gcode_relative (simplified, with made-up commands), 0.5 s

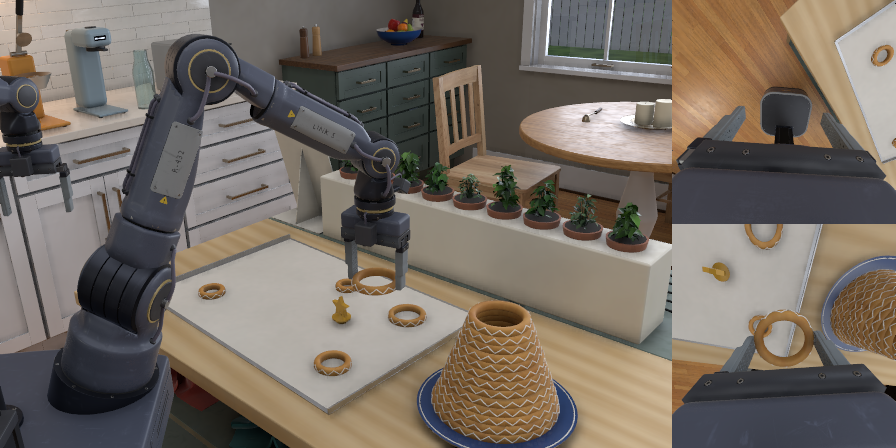R 207 -593 186, 0 0 -100, -57 -82 -1, 83. L 443 49 275, 0 0 -100, 0 -100 0, 110. Base. Camera -877 -462 728, 93 -5 -37, -8 -100 -4

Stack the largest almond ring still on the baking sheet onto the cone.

T1 G91 G1 X-76.9 Y-90.5 Z28.4 A0.0 B0.0 C0.0 S73.4
